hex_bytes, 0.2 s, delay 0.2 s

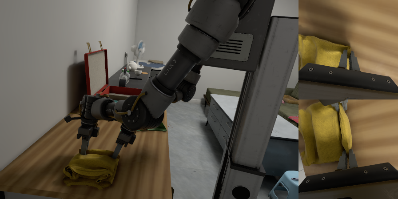R -94 498 734, -35 93 -13, 0 14 99, 7. L -228 499 743, -12 98 -13, 3 14 99, 8. Base. Camera 520, 3 31 95, 99 -10 0

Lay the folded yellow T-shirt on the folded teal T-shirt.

8267D579E7D98117EFF258207D97967C78087DBF21800800800
